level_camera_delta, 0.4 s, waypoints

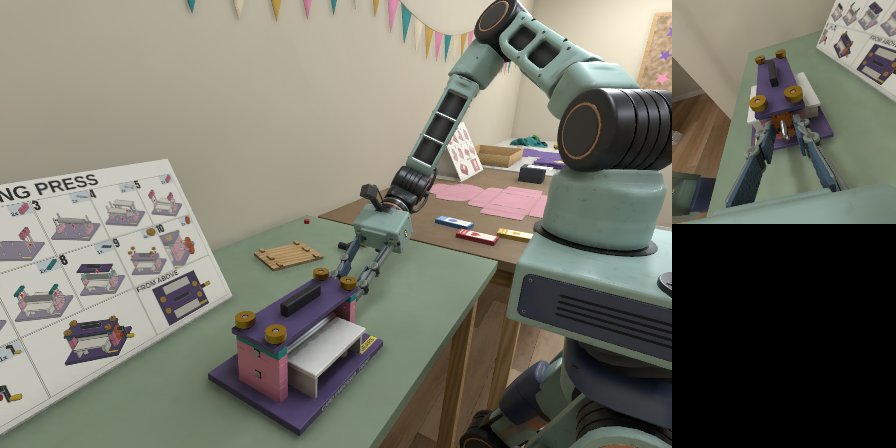R 24 326 597, -49 50 -72, -83 0 56, 31. Base. Camera 1203, 1 33 95, 100 -3 0

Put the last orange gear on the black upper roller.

R500500499500500500514 B500499500
